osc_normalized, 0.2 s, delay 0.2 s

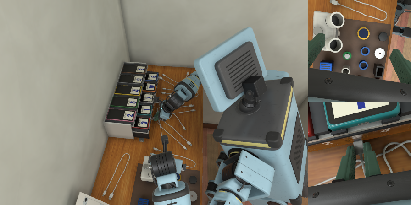R 570 19 36, 51 19 -84, 35 -94 0, 15. L 334 334 279, 11 -39 -91, -97 -25 -1, 110. Base. Camera 181 655 1125, 33 -53 -78, -88 -48 -5

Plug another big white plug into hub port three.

[0.005, -0.002, 0.000, 0.000, 0.000, 0.000, 1.00, 0.000, 0.000, 0.000, 0.000, 0.000, 0.000, -1.00, 0.000, 0.000, 0.000]
